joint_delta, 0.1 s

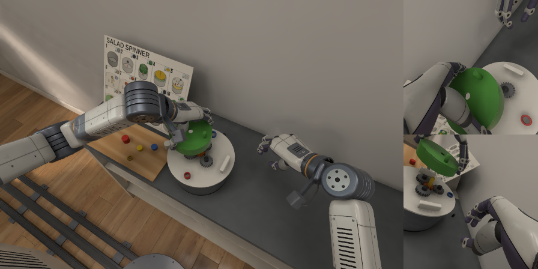R joints 33 46 -27 95 91 -59 -43, 580 -207 198, 17 30 -94, 47 81 34, 27, tips 15 26 124, 24 68 126, 6 68 125, -9 40 66, -21 39 60. L joints 47 18 -48 111 30 -95 36, 530 14 225, -1 0 -100, -93 38 1, 96, tips 18 23 117, 21 -112 120, 4 -112 122, -13 -108 121, -28 -106 101. Torso joints 811. Base. Camera 241 -194 753, 47 29 -83, 49 -87 -2

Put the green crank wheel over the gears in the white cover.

R500500499502498501503499t500499500i500500500m500500500r500500500l500500500 L508466480476475503512500t494496501i498512504m501511502r502508502l500500500 B500500500
